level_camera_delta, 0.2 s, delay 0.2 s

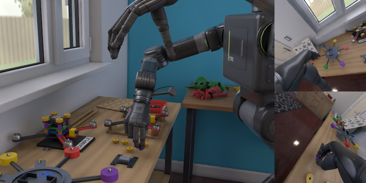R 20 399 909, 0 100 0, -27 0 -96, 3, tips 16 39 124, 24 58 125, 6 56 126, -10 40 62, -21 39 56. L 13 58 595, 0 100 0, 100 0 8, 96, tips 15 12 123, 21 -106 124, 4 -106 125, -13 -107 122, -28 -104 102. Camera 1194, 0 23 97, 100 -2 0

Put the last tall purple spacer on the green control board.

R494429549500523500497t500509497i499495498m500495497r500500496l500501497 L500500500
